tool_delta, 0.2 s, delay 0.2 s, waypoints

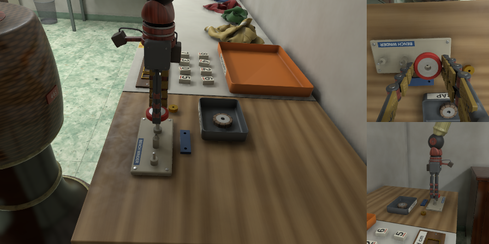R -40 359 517, -1 100 0, -2 0 100, 54. Camera 1204, 4 61 79, 100 -6 0

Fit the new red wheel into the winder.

R499498532500500499493
